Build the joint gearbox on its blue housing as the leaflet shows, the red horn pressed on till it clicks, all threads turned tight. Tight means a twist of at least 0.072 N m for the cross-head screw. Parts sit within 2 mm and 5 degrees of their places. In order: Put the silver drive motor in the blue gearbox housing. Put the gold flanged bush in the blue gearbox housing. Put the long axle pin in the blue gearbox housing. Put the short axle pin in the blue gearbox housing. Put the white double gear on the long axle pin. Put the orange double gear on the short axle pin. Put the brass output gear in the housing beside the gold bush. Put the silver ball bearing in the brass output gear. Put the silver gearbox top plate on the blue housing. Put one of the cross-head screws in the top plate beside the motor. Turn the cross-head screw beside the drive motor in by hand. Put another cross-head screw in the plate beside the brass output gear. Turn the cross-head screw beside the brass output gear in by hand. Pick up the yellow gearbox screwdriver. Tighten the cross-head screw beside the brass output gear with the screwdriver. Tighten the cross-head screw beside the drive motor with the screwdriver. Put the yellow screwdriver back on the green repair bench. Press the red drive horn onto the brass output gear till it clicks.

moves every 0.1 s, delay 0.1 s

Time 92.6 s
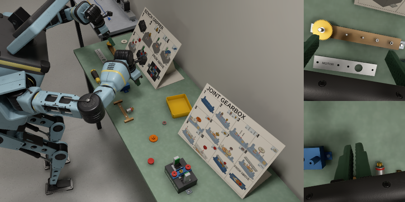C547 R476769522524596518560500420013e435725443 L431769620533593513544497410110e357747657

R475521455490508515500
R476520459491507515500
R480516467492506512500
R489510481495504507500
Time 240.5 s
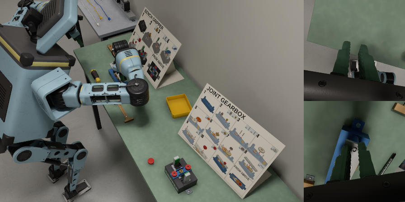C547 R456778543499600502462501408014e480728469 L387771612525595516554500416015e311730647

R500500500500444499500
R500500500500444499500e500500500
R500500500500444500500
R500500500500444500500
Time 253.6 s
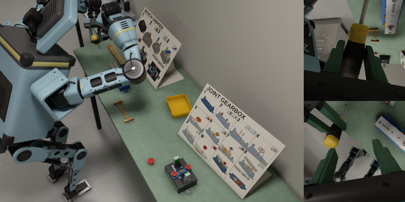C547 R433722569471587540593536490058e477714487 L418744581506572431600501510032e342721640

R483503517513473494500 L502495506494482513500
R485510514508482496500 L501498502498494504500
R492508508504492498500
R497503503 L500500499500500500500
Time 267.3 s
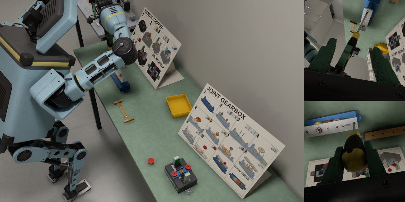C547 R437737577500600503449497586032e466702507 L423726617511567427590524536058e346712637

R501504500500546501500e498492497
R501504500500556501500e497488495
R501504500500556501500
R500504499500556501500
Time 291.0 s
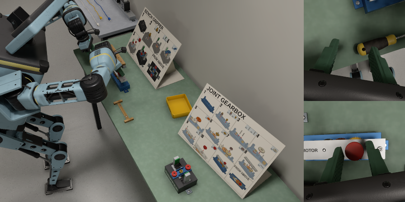C547 R451774553529592525561503421037e436715463 L412771581530595499495500400050e366729653

R498464490500500500540
R496464478500500500540
R494470465500500500540
R492479457500500500539
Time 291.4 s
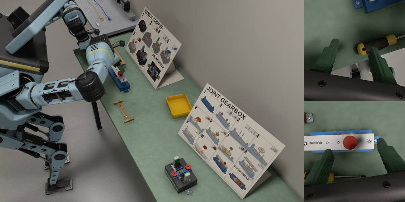C547 R450759547529592526561502421078e434708458 L412771581531595498495500400050e366729653

R492486460
R494490469
R497494483e494496485
R499498495
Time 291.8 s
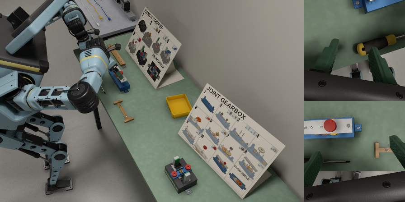C547 R448753531529592526561502421110e430707441 L412771581531595499495500400050e366729653

hold
hold
hold
hold
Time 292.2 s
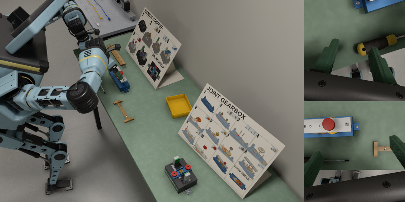C547 R447753531529592525561502421110e429706440 L412771581530595499495500400050e366729653

hold
hold
hold
hold
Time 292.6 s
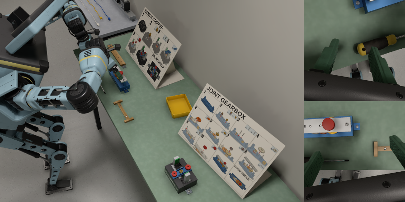C547 R447753531529592525561502421110e429706440 L412771581530595499495500400050e366729653

hold
hold
hold
hold
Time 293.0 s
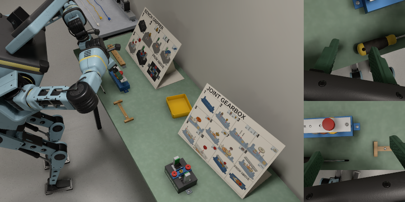C547 R447753531529592525561502421110e429706440 L412771581530595499495500400050e366729653

done
